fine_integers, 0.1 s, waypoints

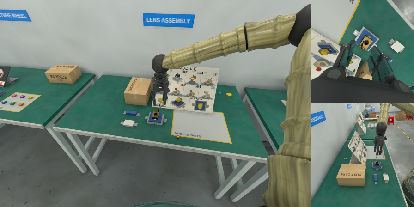R 720 -195 164, 8 -1 -100, 10 100 0, 46. Base. Camera 132 -22 667, 73 -19 -65, -25 -97 0
71960,-19492,16418,1518,30596,-27,4578,0,0,0

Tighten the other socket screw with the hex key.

71904,-19805,15193,1676,30497,625,3278,0,3,0
